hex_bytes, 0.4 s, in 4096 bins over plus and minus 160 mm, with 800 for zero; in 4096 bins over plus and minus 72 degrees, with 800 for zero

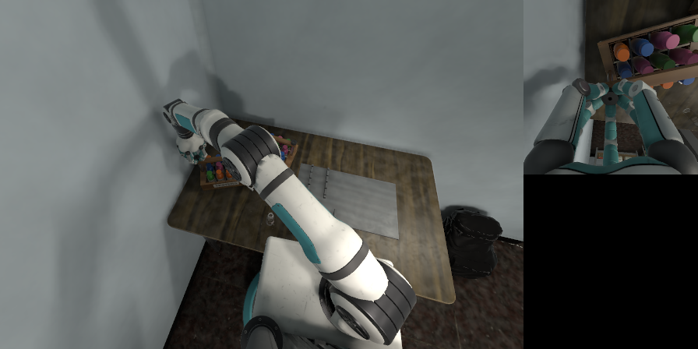R -279 748 540, 0 100 0, 51 0 -86, 19, tips 0 -19 147, 17 -6 147, 10 13 146, -10 14 146, -18 -6 147. Base. Camera 923, 0 86 52, 100 0 0

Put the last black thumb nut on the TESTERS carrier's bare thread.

7FF80487D8018029D9F83800800800800800800800800800800800800800800800800800800
